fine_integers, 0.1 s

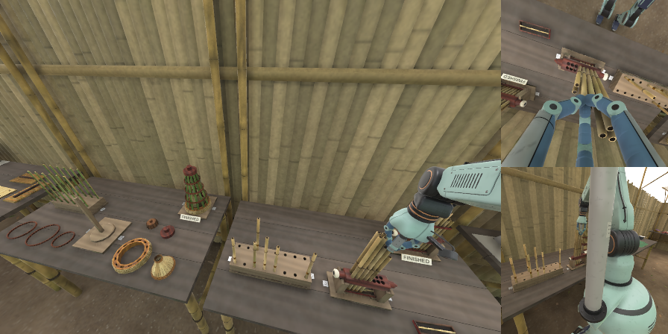R 436 -159 353, 0 1 -100, 21 98 1, 0, tips 0 -5 147, 6 4 148, -6 4 147. Base. Head 11 34. Camera 57 227 854, 82 16 -56, 19 -98 0
43616,-15860,35253,3244,31231,228,0,0,-549,14681,590,436,14753,-601,439,14705,0,0,0,1900,5903

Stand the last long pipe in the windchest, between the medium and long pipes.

43643,-15865,37830,3246,31224,236,1200,0,-1674,14580,1541,877,14593,-1558,878,14548,4,-3,0,1900,5903
